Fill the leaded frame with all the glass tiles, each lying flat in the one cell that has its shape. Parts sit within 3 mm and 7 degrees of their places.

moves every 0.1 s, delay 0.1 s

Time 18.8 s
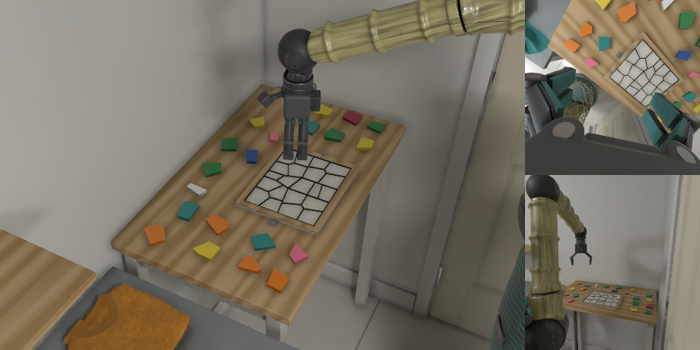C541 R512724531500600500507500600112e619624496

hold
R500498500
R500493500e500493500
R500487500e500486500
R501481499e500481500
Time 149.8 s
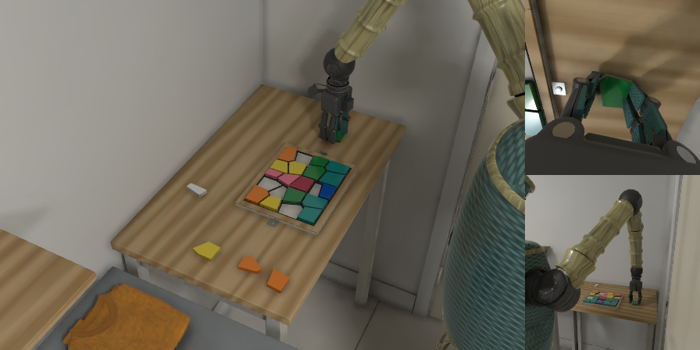C541 R546788624501600500564500577051e597627589

R499479495500494500500
R496483490500489500500
R493487485500482500500
R491490481500476500500e510495501
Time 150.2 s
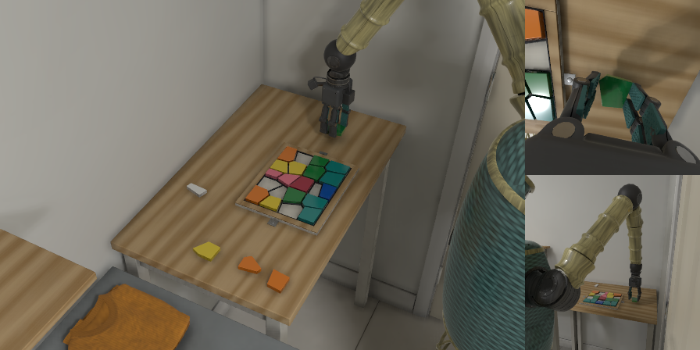C541 R545780622500600500557500582051e602622587

R489493476500471500500e509498503
R488496472500466500500e506500503
R486498468500462500500e505502504
R485499465500458500500
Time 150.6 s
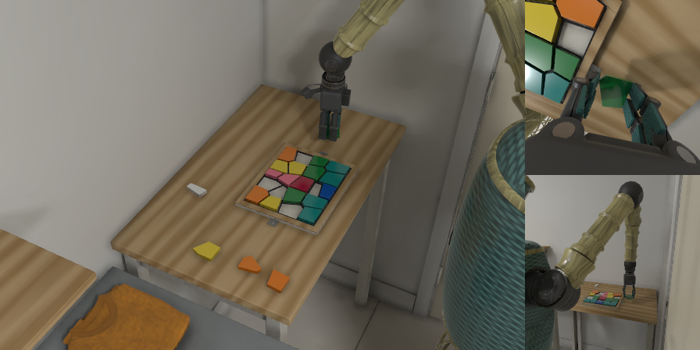C541 R540777612500600500516500599051e605621587

R484500463500455500500
R483500461500453500500
R482500460499452500500
R482499458499450500500
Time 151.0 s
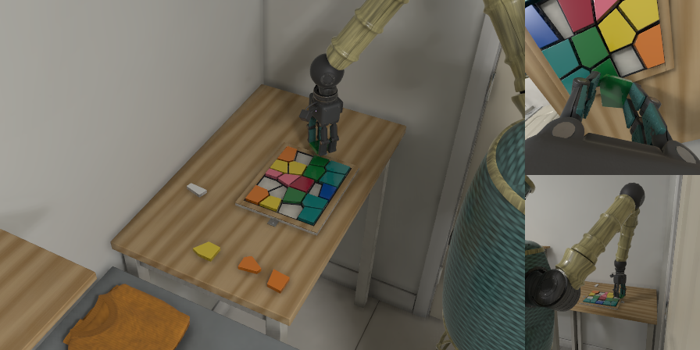C541 R533777596500600501450499587051e605623589

R482500458499449500500e497514514
R482500458500449500500e494517514
R482500460499450501500e492516512
R483500461499451500500e489517510
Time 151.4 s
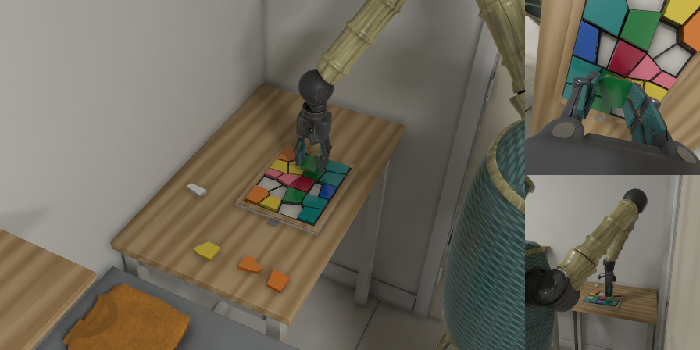C541 R525777577500600501404500526051e603628594

R484501462499454500500e487517508
R485502464499457500500e485517506
R486504467499460500500e483517505
R487505471500464501500e483516503
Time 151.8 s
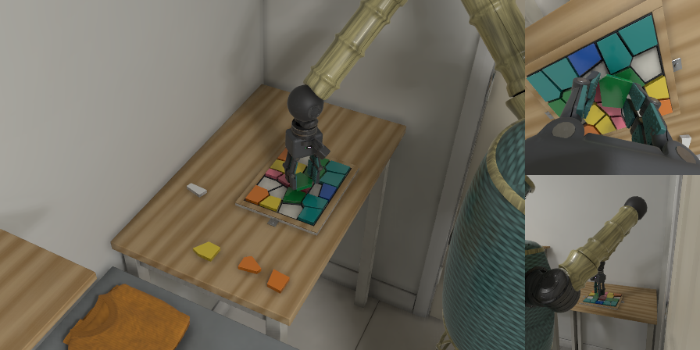C541 R518777560501600500410501456051e596635597

R489506475500469501500
R491506479499475500500
R493505483499480500500
R495503488500486500500
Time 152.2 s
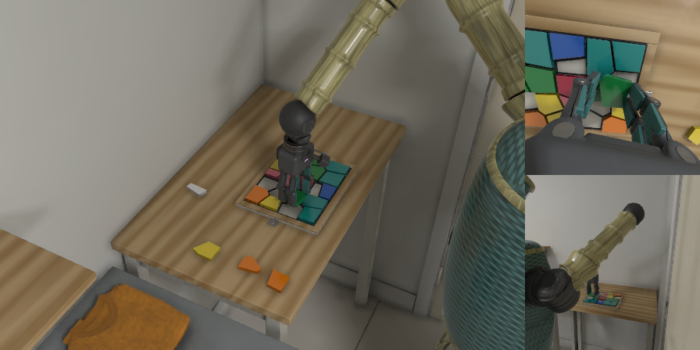C541 R513780549501600500441500419051e589642597

R498501494500493500500
hold
hold
hold
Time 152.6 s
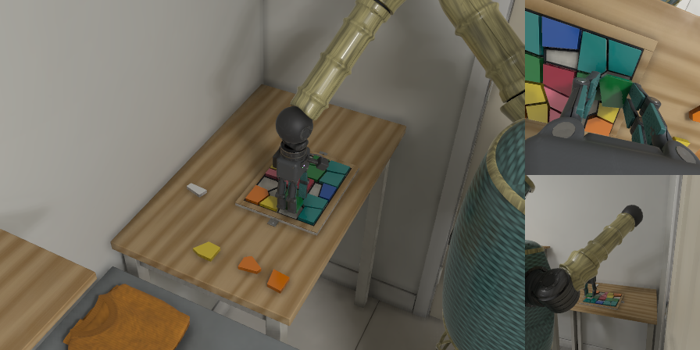C541 R512781546501600500453500412051e586643597

hold
R499503499
R500506499
R500507500
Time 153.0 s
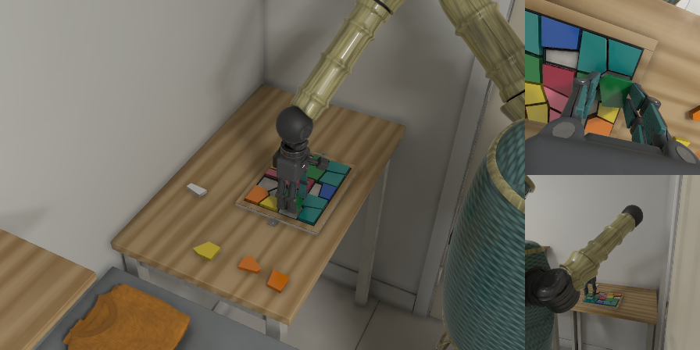C541 R512781546500600500453500412051e586643597

R500506500
R500504499
R500503499
R500501500500499500500
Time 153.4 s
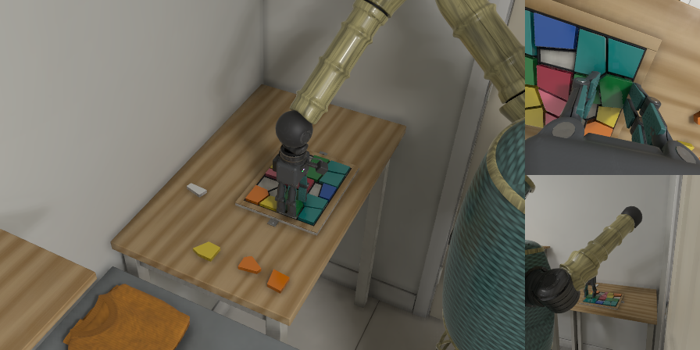C541 R512784546501600500452500412051e584645596

R500500500500499500506
hold
hold
hold
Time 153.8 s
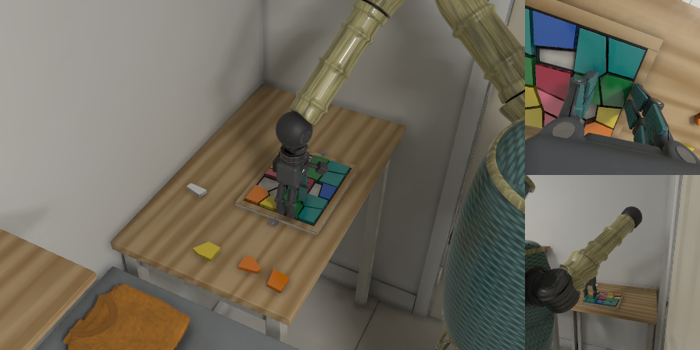C541 R512785546501600500453500412057e584645596

hold
hold
R500495499
R499490498
R492489494500501500500e500499499
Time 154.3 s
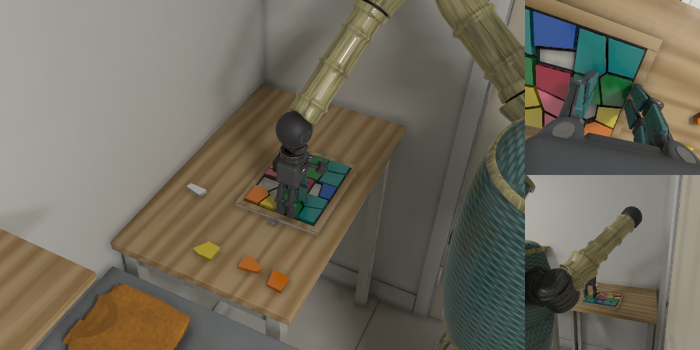C541 R512784546501600500453500412057e585644596

R482490488
R469492481500502500500
R459495474
R452498468500502500500
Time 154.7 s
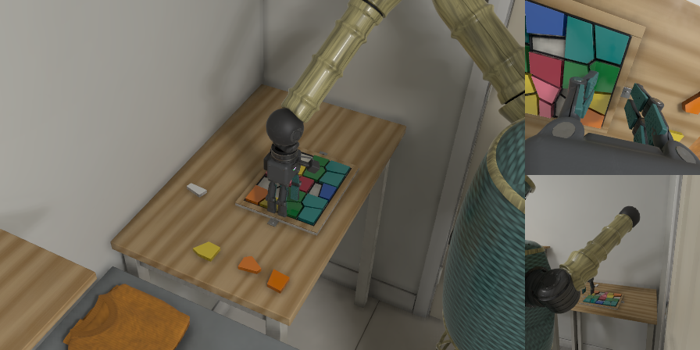C541 R504779541500600499451500413057e580644593

R448501465500503500500e458515471
R446504465500503501500e458519470
R446506465500503501500e459521469
R451507468500503501500
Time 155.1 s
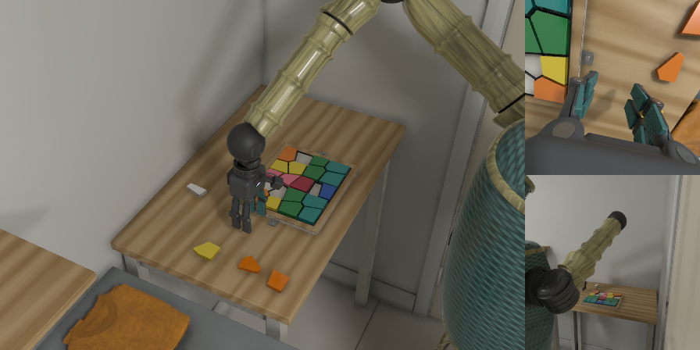C541 R482780526501600499448500415057e562650580

R456508471500503501500
R466506478
R477504485500501501500
R489502493
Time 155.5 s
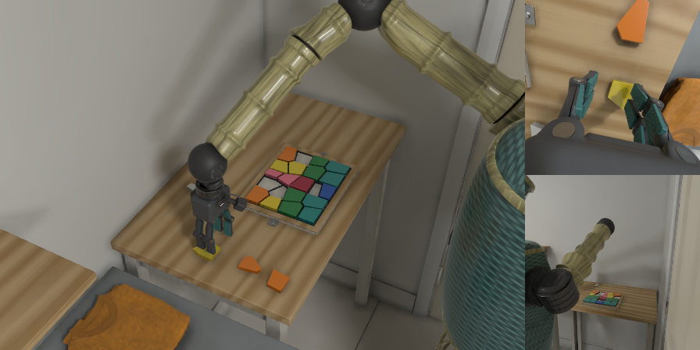C541 R463783513501600500445500417057e548659567

R497500498
hold
hold
hold
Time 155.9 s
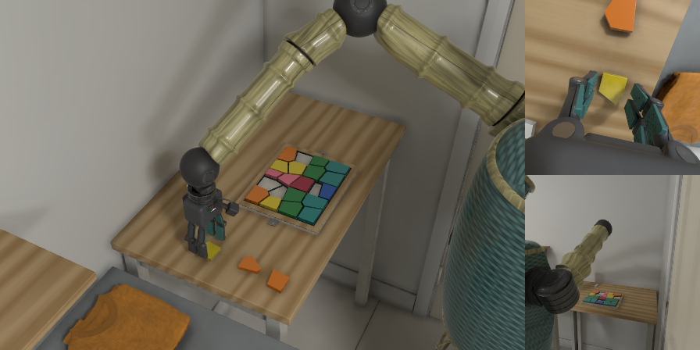C541 R460783511501600500444500417057e546660565

R500504501
R500509501
R500510500
R499509499
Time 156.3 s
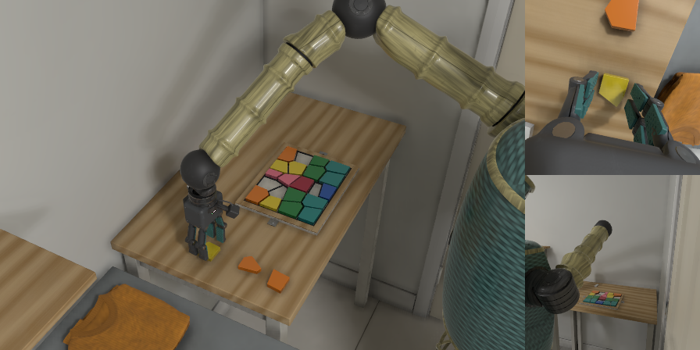C541 R460786512501600500444500417057e545661565

R500506499
hold
hold
R500500500500501500487
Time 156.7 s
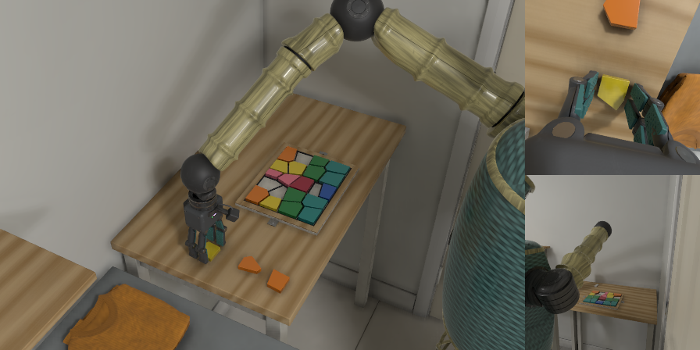C541 R460788512500600499444500417057e544663564

hold
hold
hold
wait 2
R500491500e503498503
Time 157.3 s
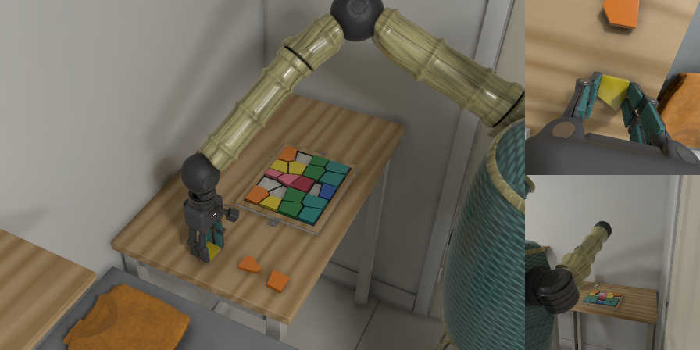C541 R460788512500600499444500417045e544663564

R501483500e506493504
R502481503500505500500
R504483507500510500500
R507487511500517500500
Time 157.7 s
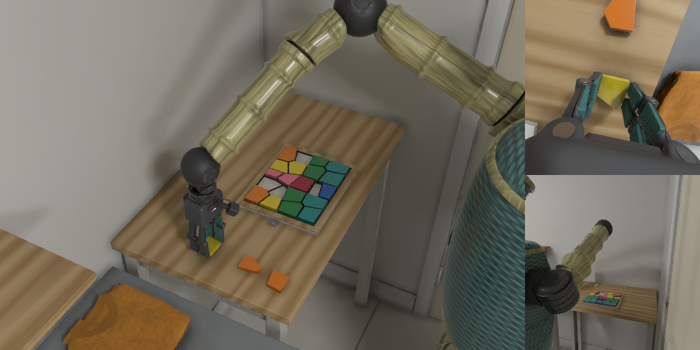C541 R460782512500600500441500419045e546660565

R510491514500522500500
R512493517500527500500
R514495521500532500500e513481502
R515497523500536500500e513481501
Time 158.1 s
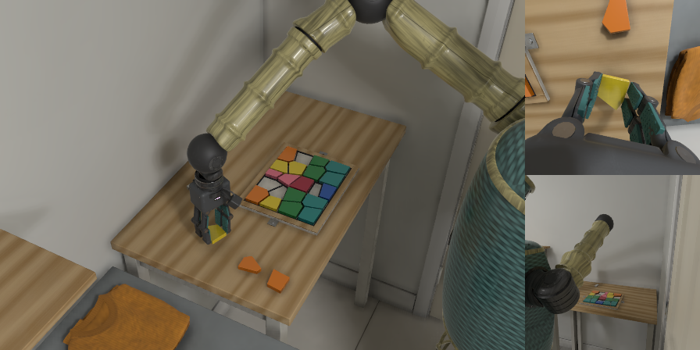C541 R464778518500600500418500442045e551652566

R516499526500539500500
R518500527500542500500
R519499528500544500500
R519499530500546500500
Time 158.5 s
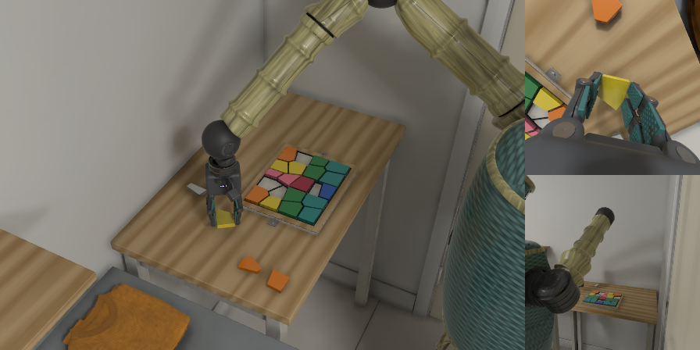C541 R471778530500600500400500498045e557642565

R520499531500547499500
R520499530500547499500
R520500530500547500500e509482488
R519499530501546500500e507485489
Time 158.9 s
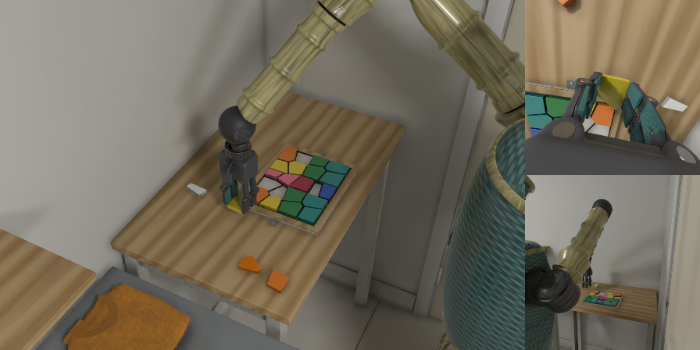C541 R480778543500600499424500565045e562633560

R519500530500545499500e505486487
R518501528500542499500e503489486
R517502526500540499500e502491488
R516503523500537500500e501494489
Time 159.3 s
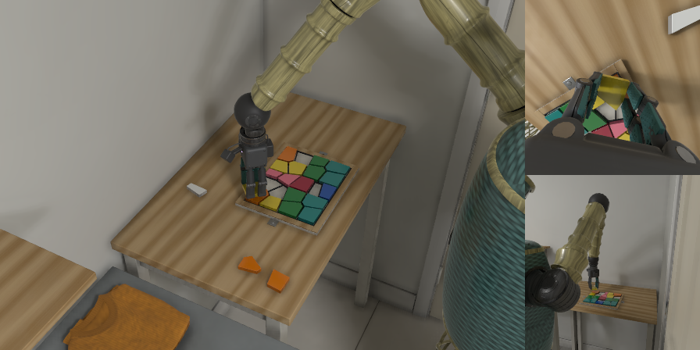C541 R488778557500600500483500598045e565627555

R514504521501533500500e499496491
R512505518501528499500e498498493
R510504516500524499500e497499494
R508504512500519500500
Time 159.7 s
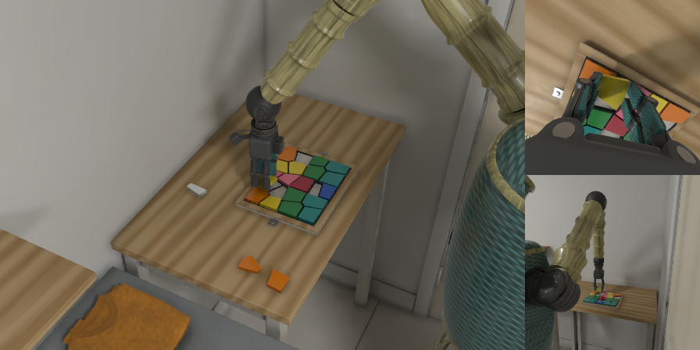C541 R495780566500600500534500594045e565625552

R505502508500513500500
R503501504500506500500
hold
R500500500501500500500
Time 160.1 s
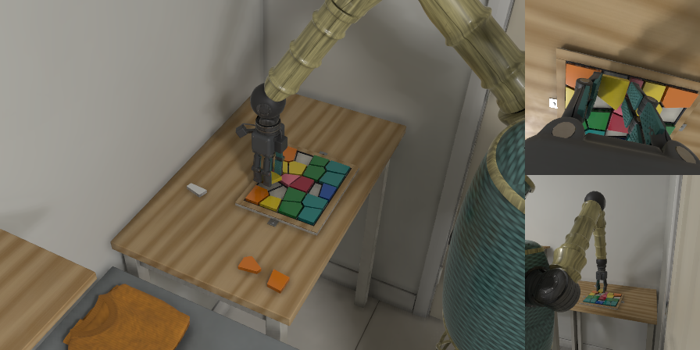C541 R497781570500600499553500585045e564625551

hold
R500499499500500500500
hold
hold
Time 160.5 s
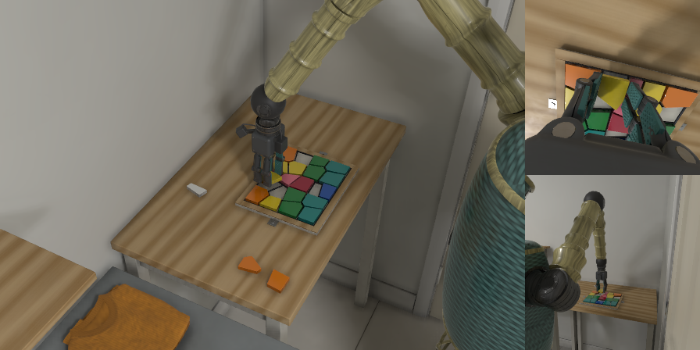C541 R497781570500600500553500585045e564625550

hold
R500503500
R500506500
R500508500
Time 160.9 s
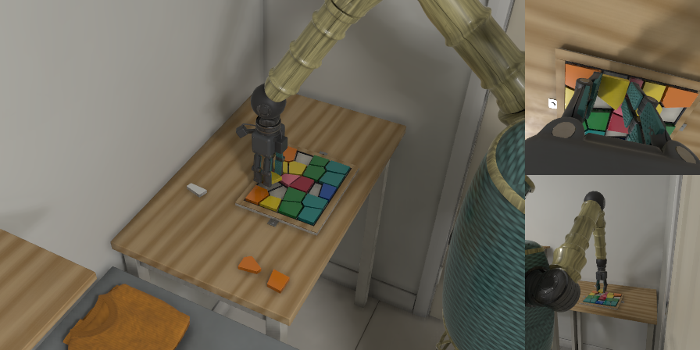C541 R497781570500600500553500585045e564625550

R500506500
R500504500
R501502500
R501501500
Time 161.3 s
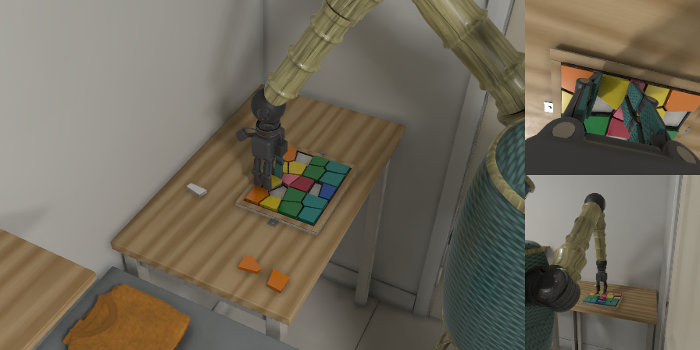C541 R497784570500600500553500585045e562627551

R500501499500500500506
hold
hold
hold
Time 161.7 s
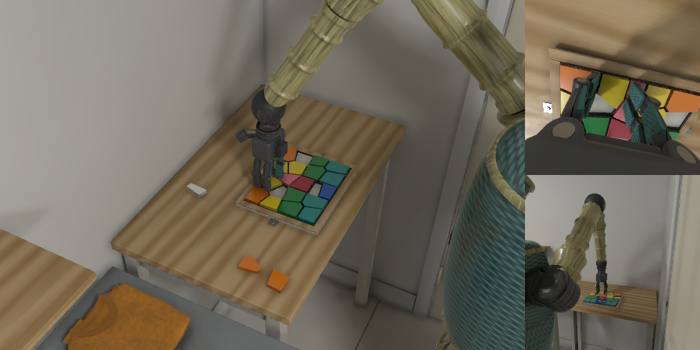C541 R497785570500600500553500585051e562627551

hold
hold
R500494500
R500489499500500500503
R499488491
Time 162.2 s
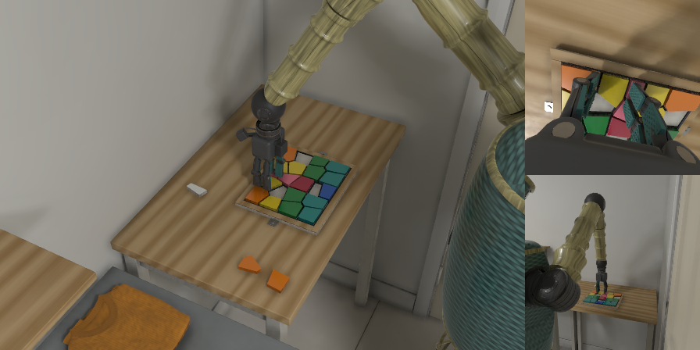C541 R497783570500600500553500585051e563627551

R497489480500499500500
R495491468500497500500
R494494457500496500500
R493496449500495500500
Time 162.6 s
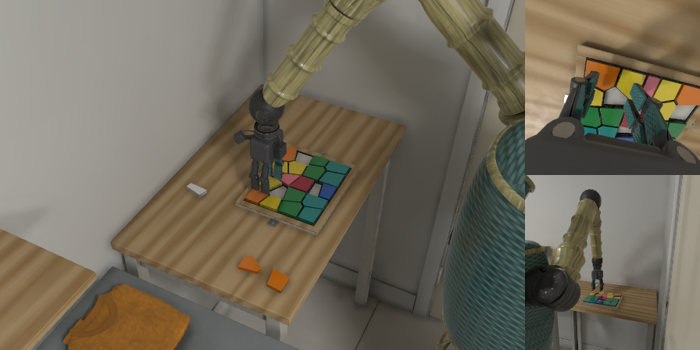C541 R496779560500600500551500586054e563623545

R491498442500495500500
R491501438500495500500
R491502440500494500500
R493503451499495500500e493503479
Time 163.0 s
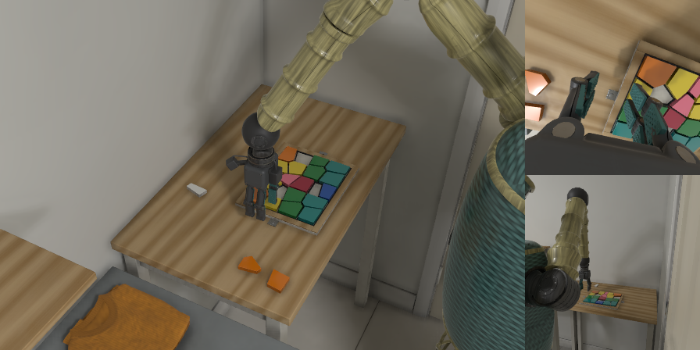C541 R492779534500600501544499590054e560621529

R495504464499497500500e496504497
R495504471499498500500e496505507
R496504473499498500500e496505503
R496504474499497500500e495505500
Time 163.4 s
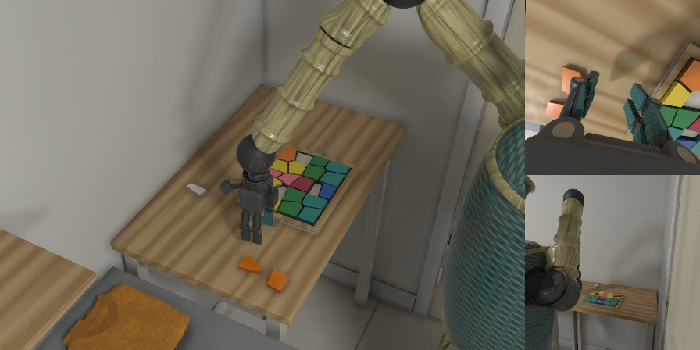C541 R490780519500600500539500592054e557623523

R497504475e495506502
R497503478500498500500e495506503
R497504479500498500500e495506502
R496504478500498500500e494506498
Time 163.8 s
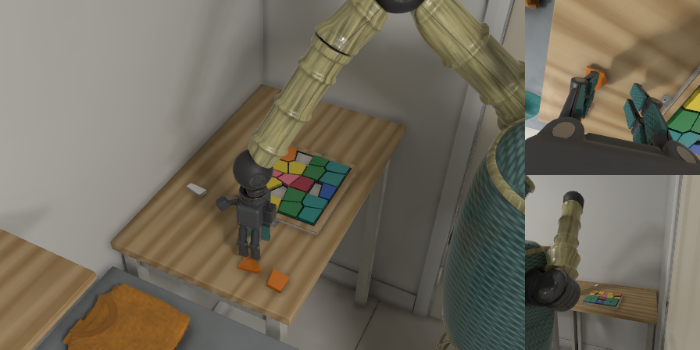C541 R488782507501600500536500593054e555625523

R497503479e495505498
R498501487499499500500e497503500
Re499501501
hold
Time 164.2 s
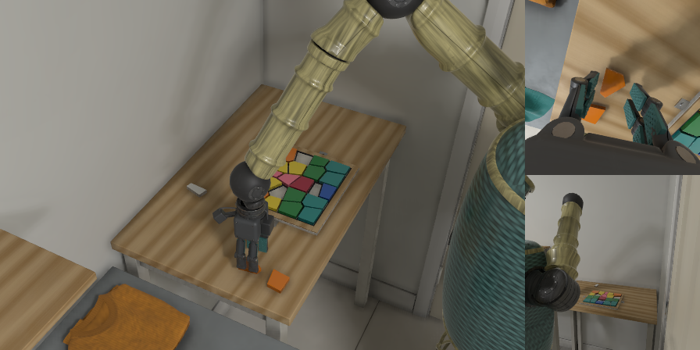C541 R487783500501600500534500594054e553627522

hold
hold
R500505500
R500509501
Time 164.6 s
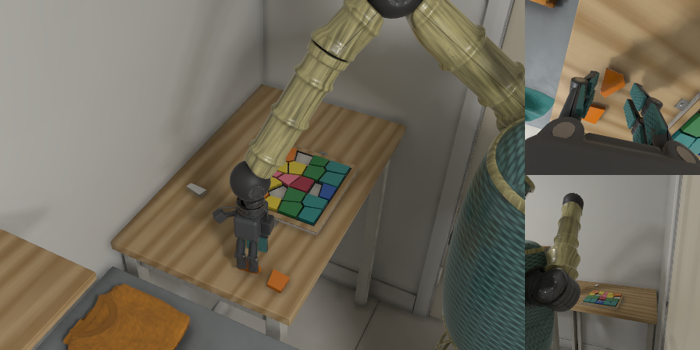C541 R487783500501600500534500594054e553627522

R500510500e495507502
R500509500e496507505
R501506500e497505507
Re498503507
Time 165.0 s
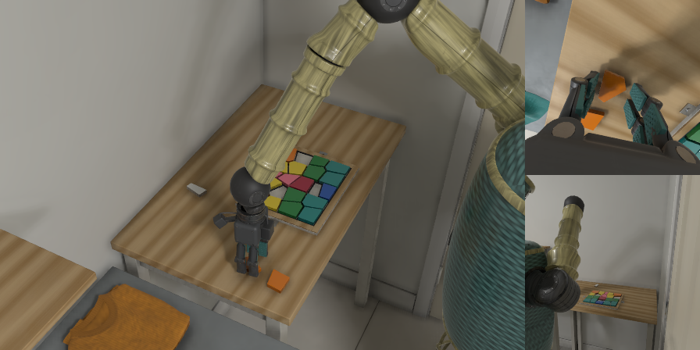C541 R487788500501600499534500594054e551630523

R500500500
hold
hold
R500500500501500500486
hold
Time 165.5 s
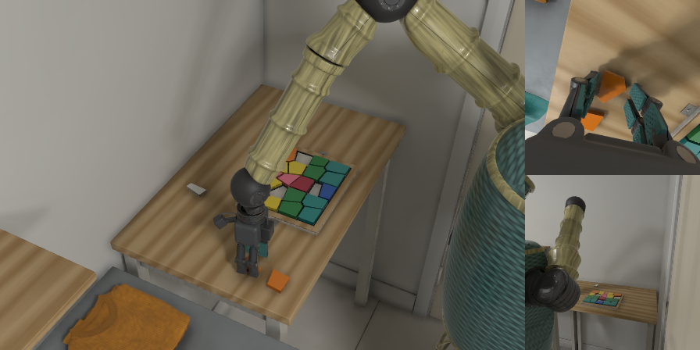C541 R487788500501600499534500594054e550631525

hold
hold
hold
hold
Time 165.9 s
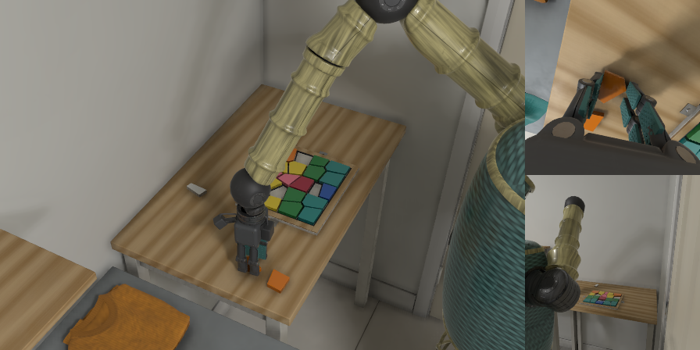C541 R487788501501600500534499594041e550630524

R500491499
R501483501500498500500e510491510
R503481509500493500500e513490519
R505484518500488500500
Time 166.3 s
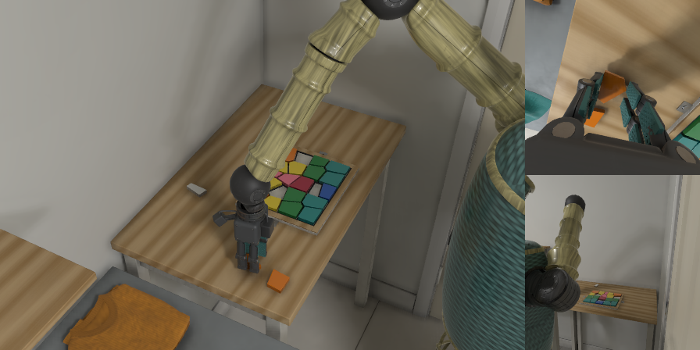C541 R487784500501600500532499595042e552628526

R507487528499480500500
R510490537500473500500
R512494546500467500500
R513496551500463500500
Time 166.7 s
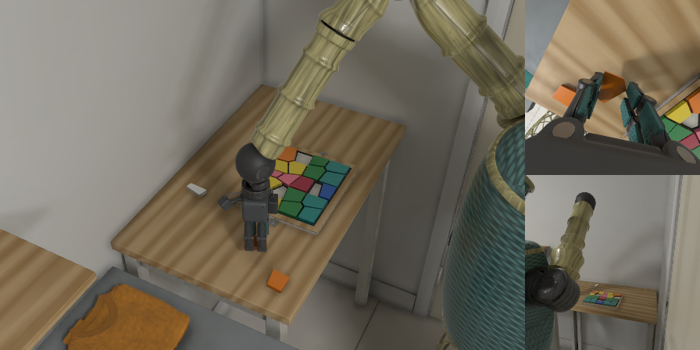C541 R490778512500600500504500600042e559626541

R514500555500460500500e526514569
R515502556500459500500e529519569
R515504556500459500500e531521564
R514504552501461500500e530522556
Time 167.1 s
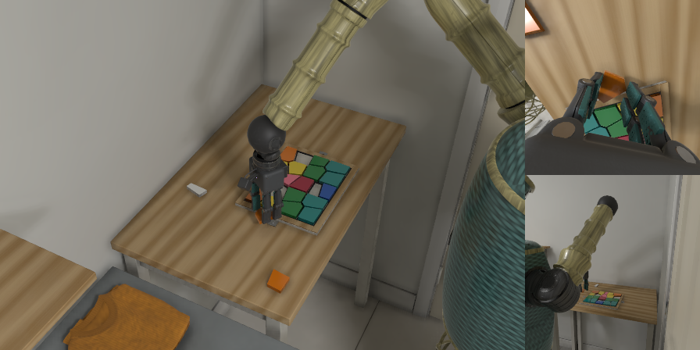C541 R496778536500600499446501584041e571632571

R512505546501466500500
R510505540501470500500
R508504531501477500500
R506502522500484500500
